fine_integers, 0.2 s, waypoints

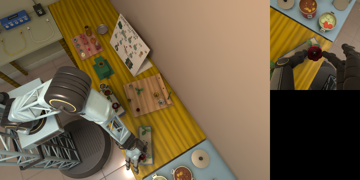R 492 -431 196, 14 -35 -93, -89 -45 4, 45, tips 0 -36 175, 30 95 176, 0 32 177, -30 106 171. Base. Camera 468 -498 1401, 16 36 -92, 87 -49 -4
49166,-43133,19575,24568,-14908,4440,4465,0,-3557,17544,3034,9504,17630,0,3237,17741,-3034,10643,17124,0,0,0

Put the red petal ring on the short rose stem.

49576,-43432,19562,24561,-14741,4494,3027,0,-2700,17359,3034,9467,17646,0,1958,17441,-3034,10675,17102,-58,0,1
